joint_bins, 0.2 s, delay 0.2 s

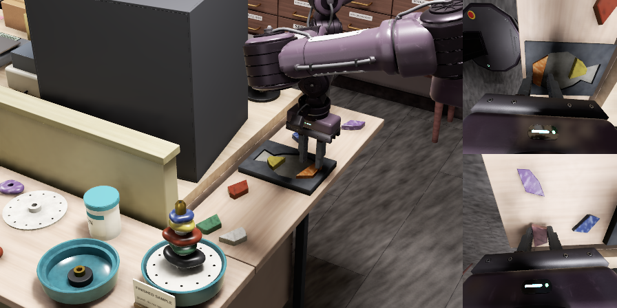R joints 69 45 -94 85 -70 -13 127, 485 -248 41, 0 0 -100, -1 100 0, 29. L joints 74 12 -104 89 -71 -16 72, 399 -8 49, 0 -1 -100, 100 -8 1, 29. Torso joints 769. Base. Camera -179 1319 1007, 43 -72 -55, -86 -50 -1

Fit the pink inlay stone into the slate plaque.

134 108 122 122 128 131 89 59 129 144 132 121 129 132 146 124 128 128 128 128
